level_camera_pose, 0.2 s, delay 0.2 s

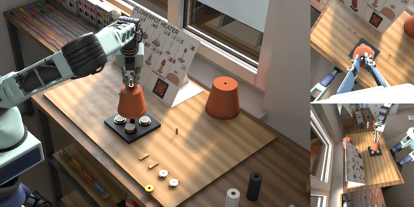R -84 999 1379, -1 97 26, 100 0 4, 17. Base. Camera 1217, 0 62 78, 100 0 0
R479750595499597526600500504017 B500500500

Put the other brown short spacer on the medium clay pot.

R479750595499597526600500504029
